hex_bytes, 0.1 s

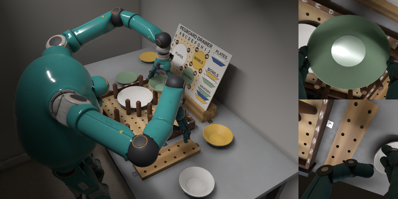R 82 810 805, -1 100 -1, 84 0 -54, 26, tips 0 24 109, 12 67 148, -12 68 148. L 53 789 1125, 0 100 2, 76 1 -65, 126, tips 0 76 145, 12 -74 146, -12 -73 146. Base. Camera 974, -1 62 78, 100 2 0

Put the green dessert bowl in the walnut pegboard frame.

800800800800800800CC080080080080080080080080080075E8C881F80780080F118800800800800800800800800800800800800
